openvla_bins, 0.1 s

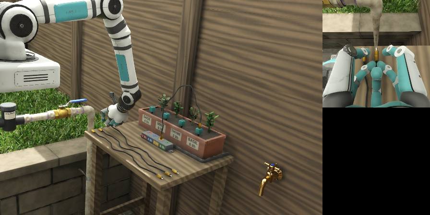R -255 82 1593, -49 54 69, 80 60 10, 29, tips 0 -37 147, 35 -11 147, 6 7 143, 13 -17 93, -8 -3 143. Camera 1432, 10 -95 -31

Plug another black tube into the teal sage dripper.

128 128 128 128 128 128 22 128 129 128 126 128 128 129 128 129 128 128 128 127 128 129
